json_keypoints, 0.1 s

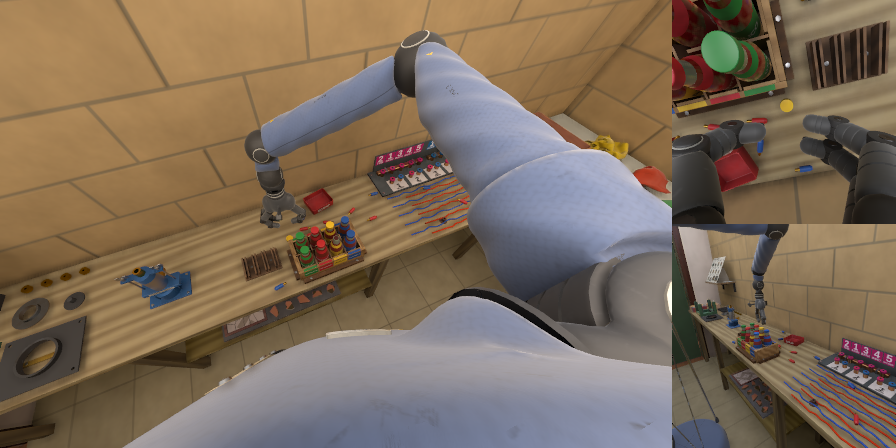R 674 39 956, -1 0 -100, 16 99 0, 41, tips 0 -33 159, 15 31 160, -15 31 160. Base. Head -15 57. Camera 127 -21 1744, 52 -14 -84, -26 -97 0
{"arm": {"points": [674.4, 39.0, 1075.5, 668.8, 8.3, 955.7, 678.5, 69.0, 955.4], "thumb": [0.0, -33.0, 159.0], "index": [15.2, 31.0, 159.9], "middle": [-15.2, 31.0, 159.9]}, "base": [0.0, 0.0, 0.000], "head": [-0.260, 0.994]}

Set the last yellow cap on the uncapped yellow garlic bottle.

{"arm": {"points": [675.2, 43.4, 1031.2, 673.1, 13.2, 911.1, 678.0, 74.5, 911.3], "index": [15.2, 30.7, 159.8], "middle": [-15.2, 30.7, 159.7]}, "base": [0.1, 0.0, 0.000]}
